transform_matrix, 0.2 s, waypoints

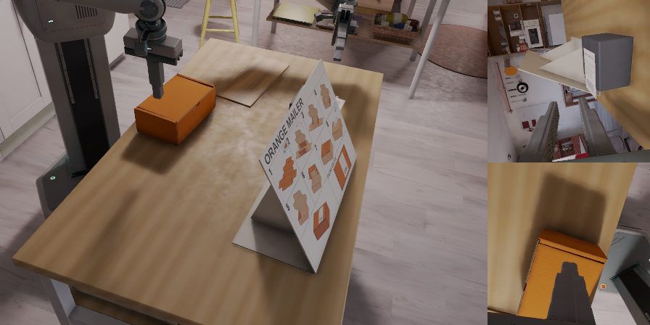R 558 123 150, -13 5 -99, -67 -74 5, 0. L 565 699 160, 76 -62 -17, -13 11 -98, 30. Base. Camera 1486 -148 768, -64 38 -67, 46 89 6
right matrix: 0.727 -0.673 -0.134 0.558 -0.673 -0.738 0.054 0.123 -0.135 0.051 -0.990 0.150; gripper: 0.000
left matrix: -0.634 -0.133 0.762 0.565 -0.774 0.111 -0.624 0.699 -0.002 -0.985 -0.173 0.160; gripper: 0.030
base: 0.000 0.000 0.000

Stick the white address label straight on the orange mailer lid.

right matrix: 0.727 -0.673 -0.135 0.558 -0.673 -0.738 0.054 0.122 -0.136 0.052 -0.989 0.150
left matrix: -0.633 -0.133 0.762 0.565 -0.774 0.113 -0.623 0.698 -0.003 -0.985 -0.174 0.161
base: -0.030 0.040 -0.075
